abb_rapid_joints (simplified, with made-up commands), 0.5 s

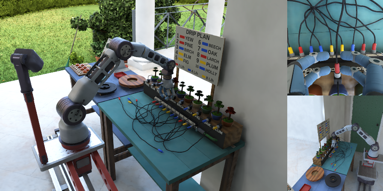R joints 89 43 78 -1 59 -85, 292 -665 142, -1 -1 -100, 100 -7 -1, 22, tips 19 -19 131, 18 19 131, -18 19 131, -18 -19 131. Torso joints 408. Base. Camera -831 299 915, 73 -50 -46, -56 -83 0
MoveAbsJ [89.0,43.0,77.6,-0.5,58.7,-84.7], v10, fine, tool0;
g_MoveTo 21.6;
Set_thumb [18.5,-19.0,130.5];
Set_index [18.4,18.6,130.8];
Set_middle [-18.4,18.7,130.6];
Set_ring [-18.4,-18.7,130.6];
Set_torso [408.1];
Set_base [0.0,0.0,0.0];

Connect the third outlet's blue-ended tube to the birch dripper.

MoveAbsJ [94.1,34.5,92.0,-3.9,54.1,-69.8], v200, fine, tool0;
Set_thumb [18.5,-19.3,130.4];
Set_index [18.4,18.5,130.9];
Set_middle [-18.4,19.1,131.1];
Set_ring [-18.4,-18.4,130.5];
